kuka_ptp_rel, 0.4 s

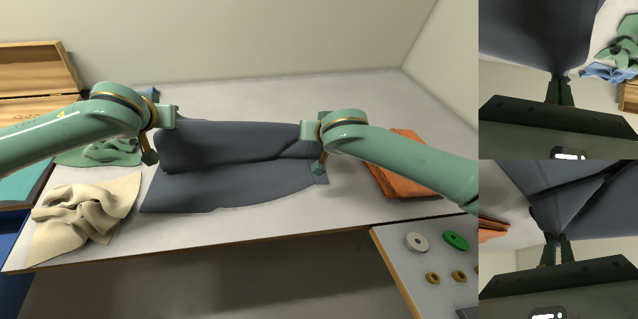R joints 73 34 -76 98 45 -81 91, 656 -149 894, 77 2 -64, -3 100 -1, 10. L joints 71 51 -66 118 56 -91 93, 598 231 954, 76 2 -65, -3 100 0, 3. Torso joints 274. Base. Head 6 49. Camera 171 8 1306, 66 6 -75, 10 -100 0

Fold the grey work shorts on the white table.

R: PTP_REL {A1 2.45, A2 -3.82, A3 0.61, A4 -9.50, A5 1.05, A6 5.09, A7 -6.00}
R: GRIP(5.3)
L: PTP_REL {A1 4.03, A2 -6.67, A3 1.49, A4 -15.37, A5 1.17, A6 6.11, A7 -10.59}
L: GRIP(0.0)
